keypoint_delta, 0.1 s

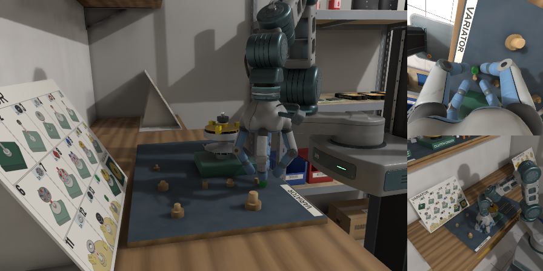R 132 239 648, 0 100 0, -96 0 27, 38, tips 0 -29 158, 29 0 157, 0 28 157, -29 0 157. Base. Camera 1154, -1 24 97, 100 2 0

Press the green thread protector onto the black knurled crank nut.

R500500501496499500505499498t500500500i500500500m500499500r500500500 B500500500
